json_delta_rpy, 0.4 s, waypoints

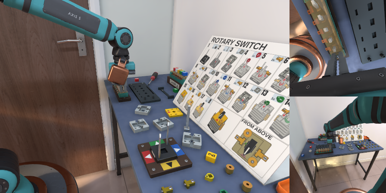R 528 227 832, 0 0 -100, 100 -1 0, 7. Camera 488 -516 1119, 17 90 -40, 98 -19 0

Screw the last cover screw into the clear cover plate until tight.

{"arm": {"position": {"x": 0.0, "y": -0.2, "z": -4.1}, "rotation": {"roll": 0.0, "pitch": 0.0, "yaw": -49.2}, "grip": 0.00}}
